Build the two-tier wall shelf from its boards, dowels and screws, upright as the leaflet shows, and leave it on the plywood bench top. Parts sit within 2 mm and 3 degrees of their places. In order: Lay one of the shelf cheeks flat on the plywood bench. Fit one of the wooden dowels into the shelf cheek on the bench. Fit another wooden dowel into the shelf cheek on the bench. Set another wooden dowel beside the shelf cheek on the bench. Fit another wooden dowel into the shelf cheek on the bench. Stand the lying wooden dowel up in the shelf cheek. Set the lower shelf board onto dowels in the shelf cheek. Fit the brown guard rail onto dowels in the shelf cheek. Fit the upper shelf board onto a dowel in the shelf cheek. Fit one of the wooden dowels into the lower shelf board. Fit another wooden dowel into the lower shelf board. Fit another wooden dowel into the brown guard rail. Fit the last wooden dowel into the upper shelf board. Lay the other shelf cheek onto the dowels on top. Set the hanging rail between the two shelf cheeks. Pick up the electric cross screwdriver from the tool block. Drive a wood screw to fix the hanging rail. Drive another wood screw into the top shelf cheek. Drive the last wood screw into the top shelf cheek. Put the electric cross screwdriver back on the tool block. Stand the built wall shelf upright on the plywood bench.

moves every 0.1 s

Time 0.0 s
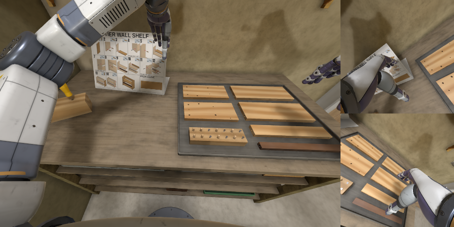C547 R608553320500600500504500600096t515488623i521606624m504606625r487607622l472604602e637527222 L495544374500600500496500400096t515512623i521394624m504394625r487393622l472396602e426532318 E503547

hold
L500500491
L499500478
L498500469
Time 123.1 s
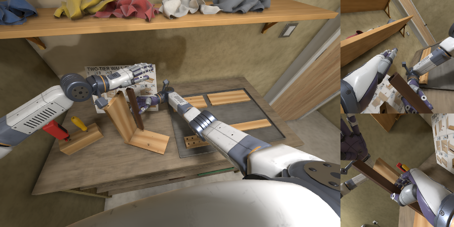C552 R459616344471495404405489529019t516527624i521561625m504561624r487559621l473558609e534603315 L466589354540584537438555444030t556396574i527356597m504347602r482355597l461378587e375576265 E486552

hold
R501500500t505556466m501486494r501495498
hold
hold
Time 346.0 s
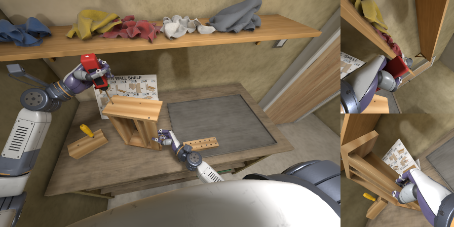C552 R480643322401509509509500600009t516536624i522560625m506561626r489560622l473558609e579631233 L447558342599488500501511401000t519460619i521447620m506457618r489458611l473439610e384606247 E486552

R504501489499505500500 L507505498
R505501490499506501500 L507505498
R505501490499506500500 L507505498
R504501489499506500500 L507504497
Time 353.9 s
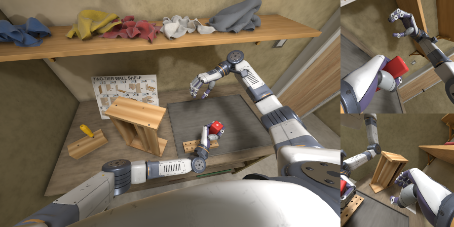C552 R536608362468590471410461479040t515519624i521574625m504574625r487575622l473577609e599591311 L565629330593487533535509407000t518460619i521447620m506457618r489458611l472439610e453620273 E486552

L500501500
L500495500e499505494
L500489500e497505493
R500500499 L499481499e497506491
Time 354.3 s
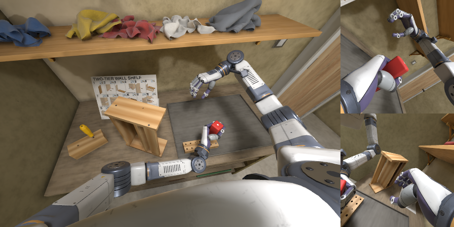C552 R536608362467590471410461479040t515519624i521574625m504574625r487575622l473577609e599591310 L564628329593487533535509407000t518460619i520447620m506457618r489458611l472439610e452621271 E486552

L499476499e496506491
L500471500e497504495
L500471500e497501500
L500480500e498499502
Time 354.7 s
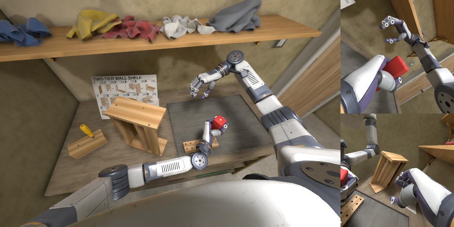C552 R536608362467590471410461479040t515519624i521574625m504574625r487575622l473577609e599591311 L564617330593487533535509407000t518460619i520447620m506457618r489458611l472439610e451623269 E486552

L500493500
hold
L500499500
hold
L498494500
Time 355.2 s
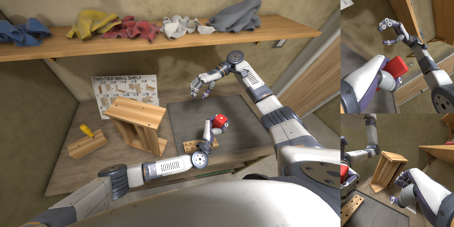C552 R536608362468590471410461479040t515519624i521574625m504574625r487575622l473577609e599591311 L564615330593487533535509407000t518460619i520447620m506457618r489458611l472439610e451623269 E486552

L496485499501500500500
L486476496502499499500
L471471491503498498500
L460469488504499496500e463501498
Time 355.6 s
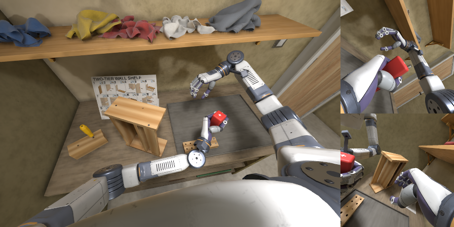C552 R536608362467590471410461479040t515519624i521574625m504574625r487575622l473577609e599591310 L558607328593484534536511407000t518460619i520447620m506457618r489458611l472439610e445623269 E486552

L457468487505500495500e460499499
L458467488506501495500e460496499
L461465489506503494500e461493499
L464461491506506493500e461489502
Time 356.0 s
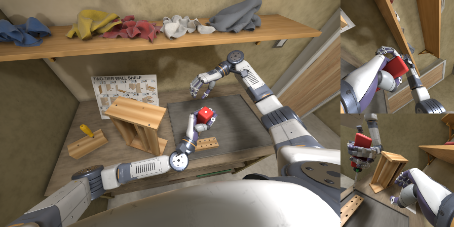C552 R536608362467590471410461479040t515519624i521574625m504574625r487575622l473577609e599591311 L541593323592475532536515408000t518460619i520447620m506457618r489458611l472439610e428622268 E486552

L467459492505508493500e463486505
L468457494505510494500e463482507
L470455497504512494500e464478509
L471454500504514494500e464474510
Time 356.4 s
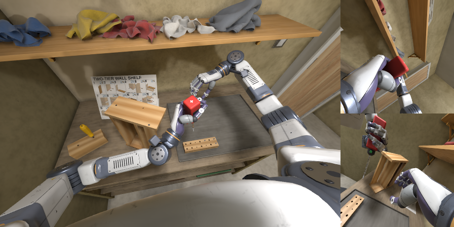C552 R536608362467590471410461479040t515519624i521574625m504574625r487575622l473577609e599591311 L527575320592465517524518405000t518460619i520447620m506457618r489458611l472439610e413614270 E486552

L471454502503515496500e465470509
L469455506502515498500e463467508
R500500500 L467457509501515500500e464466505
L464461513500514503500e464466499
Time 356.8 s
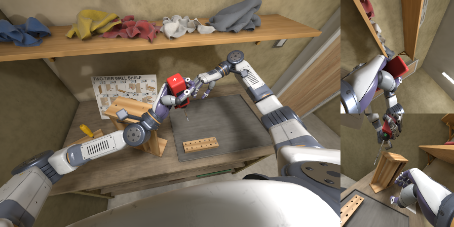C552 R536608362467590471410461479040t515519624i521574625m504574625r487575622l473577609e599591311 L515556321592461496504521402000t518460619i520447620m506457618r489458611l472439610e398602273 E486552

L460465517499512506500e466469493
L456471520498509509500
L454476521497506512500
L455482520496504513500
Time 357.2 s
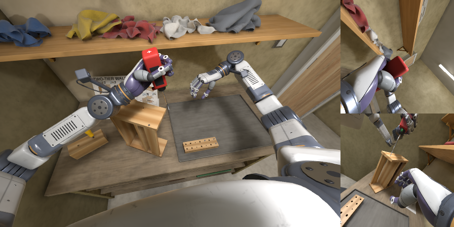C552 R536608362467590471410461479040t515519624i521574625m504574625r487575622l473577609e599591311 L497544328595472484488517402000t518460619i520447620m506457618r489458611l472439610e385591269 E486552

L458487519496502513500
L466494515497501510500
L475500511498500508500
L486508507499500505500
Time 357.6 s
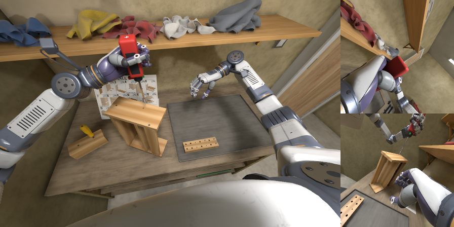C552 R536608362468590471410461479040t515519624i521574625m504574625r487575622l473577609e599591311 L483542334597485483484510402000t518460619i520447620m506457618r489458611l472439610e379585265 E486552

L494513503500500503500
L499513501
L501507500
hold
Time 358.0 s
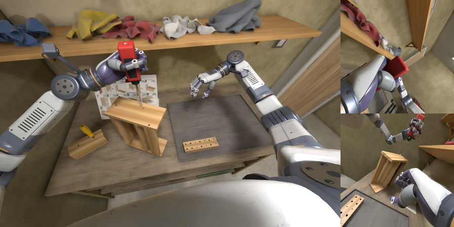C552 R536608362468590471410461479040t515519624i521574625m504574625r487575622l473577609e599591311 L481547335598487483484509402000t518460619i520447620m506457618r489458611l472439610e379588263 E486552

hold
hold
L500501500
L501503500
L501505500
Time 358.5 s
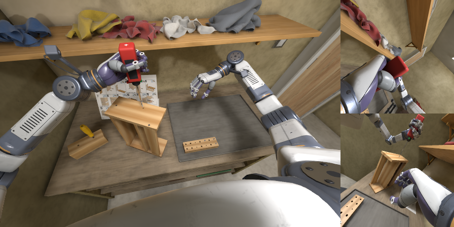C552 R536608362468590471410461479040t515519624i521574625m504574625r487575622l473577609e599591311 L481548335598487483484509402000t518460619i520447620m506457618r489458611l472439610e380589263 E486552

L500505500
L500505500
L500505499
L500504499
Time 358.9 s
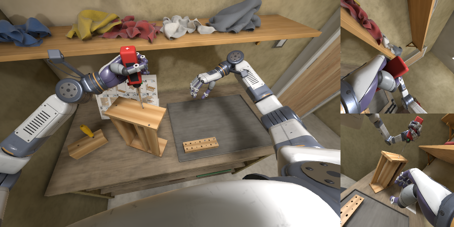C552 R536608362468590471410461479040t515519624i521574625m504574625r487575622l473577609e599591311 L481550335598487483484509402000t518460619i520447620m506457618r489458611l472439610e380591262 E486552

L500504500
L500502500
hold
hold
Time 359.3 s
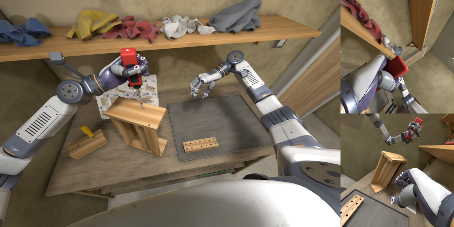C552 R536608362468590471410461479040t515519624i521574625m504574625r487575622l473577609e599591311 L481551335598487483484509402000t518460619i520447620m506457618r489458611l472439610e381592262 E486552

Rt500505500i500497500m500499500r500497500l500497500 L500504500
Rt501520496i500489498m501495499 L500508500
Rt500509498i500495499m500497499 L500510500
Rt499496500i500501500m500499500 L500509499
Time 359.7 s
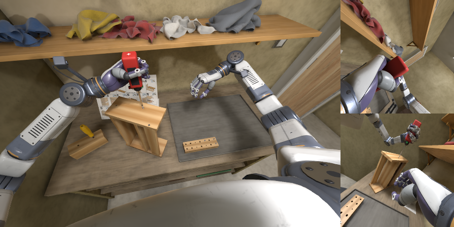C552 R536608362468590471410461479022t516532622i521567624m504571624r487572622l473574609e599591311 L481554335598487483484509402000t518460619i520447620m506457618r489458611l472439610e382594261 E486552

L500508499
Rt500493502 L501508499
L500510501
L500511502
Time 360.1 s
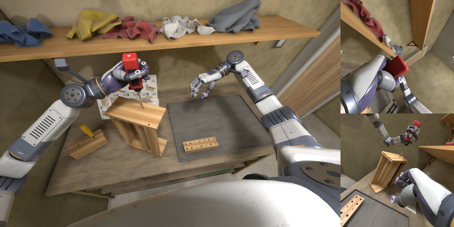C552 R536608362467590471410461479034t515522624i521571625m504572625r487572622l473574609e599591311 L481555335598488483484511402000t519460619i521447620m506457618r489458611l473439610e382595261 E486552

L499511503498501500500
hold
L499511502
L499511502
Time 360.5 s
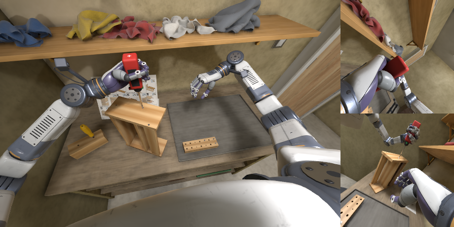C552 R536608362467590471410461479034t515523625i521571625m504572625r487572622l473574609e599591311 L481555335598489483484511402000t519460619i521447620m506457618r489458611l473439610e382595261 E486552

hold
L498511503
hold
R498501502 L499511502
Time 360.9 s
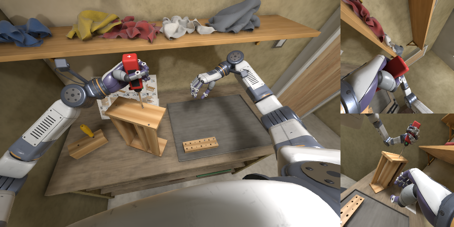C552 R536608362467590471410461479034t515523625i521571625m504572625r487572622l473574609e599591311 L481556335598489483484511402000t519460619i521447620m506457618r489458611l473439610e382596261 E486552

R494503499497502499500 L499511502
R488506496494504498500 L499511502e501506496
R481509493490506497500 Le501506496
R475512491487508496500 L498511502
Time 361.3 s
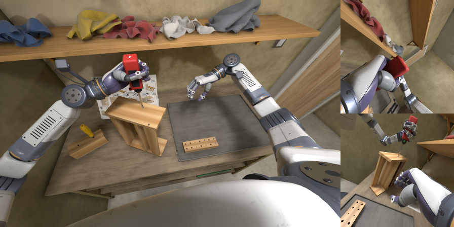C552 R531610359468588464408462489034t515523625i521571625m504572625r487572622l473574609e598593311 L481556335598489483484511402000t519460619i521447620m506457618r489458611l473439610e382595261 E486552

R472514489485509496500 L498511503
R472514489486509496500 L499511502
R471515489486509496500e497508496 L499511502
R469517489485509496500 L499511502
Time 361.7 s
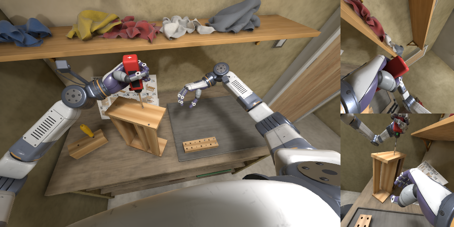C552 R519616354468581451406468508034t515523625i521571625m504572625r487572622l473574609e596597309 L481556335598489483484511402000t519460619i521447620m506457618r489458611l473439610e382596261 E486552

R469518490485509496500
R467519491486509496500 L499511502
R465521493486509496500 L498512502
R464523494485508496500
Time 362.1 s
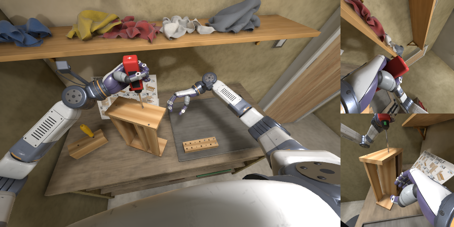C552 R505623349466571439406477526034t515523625i521571625m504572625r487572622l473574609e591602308 L481557335598489483484511402000t519460619i521447620m506457618r489458611l473439610e382596260 E486552

R462525497484508497500
R462526501485508497500 L499512503
R463527503485507498500
R464528505484506498500
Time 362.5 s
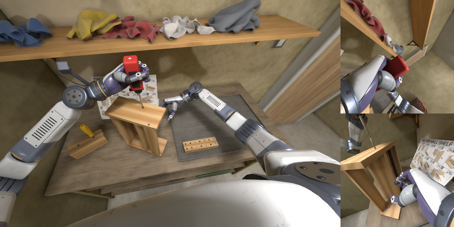C552 R490633348461557428409488539034t515523625i521571625m504572625r487572622l473574609e580608309 L481557335598489483484511402000t519460619i521447620m506457618r489458611l473439610e382596260 E486552

R468526507485506498500 L499512502
R471523509487505498500
R476520508489504499500 L499512502
R480517507491504499500
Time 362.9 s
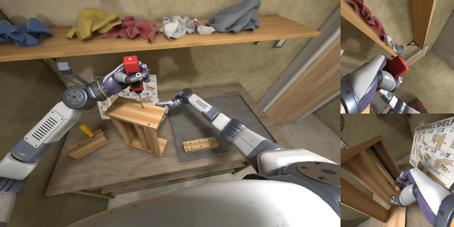C552 R479642350457544421411498546034t515523625i521571625m504572625r487572622l473574609e567610311 L481557335598489483484511402000t519460619i521447620m506457618r489458611l473439610e382597260 E486552

R488510505495503499500 L498512502
hold
R500502502500500500500 L499512502
hold
